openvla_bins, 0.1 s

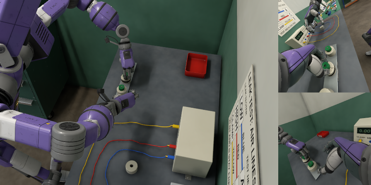R -71 11 1291, -20 -17 97, 97 -19 16, 57, tips 15 11 124, 24 83 126, 6 83 125, -10 40 67. L -69 -94 1475, -1 64 77, -27 -74 61, 21, tips 16 -28 124, 24 -64 126, 6 -63 125, -10 -43 56. Base. Camera 1937, 0 -64 -77

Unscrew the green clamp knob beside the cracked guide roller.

128 128 128 128 128 128 154 128 128 128 128 128 128 128 128 128 128 128 128 128 128 128 128 114 111 16 128 128 128 128 128 128 128 128 128 128 128 128 128 128 128
